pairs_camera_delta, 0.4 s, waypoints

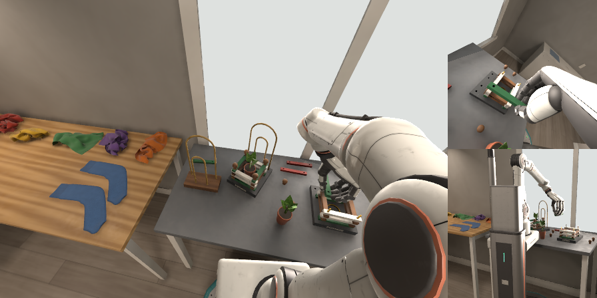R 385 140 650, -2 74 67, 97 19 -17, 12, tips 21 50 176, 29 83 178, 6 83 178, -18 78 172, -39 81 155. Base. Camera 792, 0 -71 -70

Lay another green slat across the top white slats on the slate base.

position x=+48 y=+57 z=+34 rotation rx=+0.0 ry=+1.1 rz=-0.4 grip=-12 thumb thumb_x=+1 thumb_y=+19 thumb_z=-6 index index_x=-1 index_y=-14 index_z=-5 middle middle_x=+0 middle_y=-7 middle_z=-3 ring ring_x=+0 ring_y=+0 ring_z=+1 little little_x=+0 little_y=+0 little_z=+0 | base forward=+0 left=+0 turn_left=+0.0
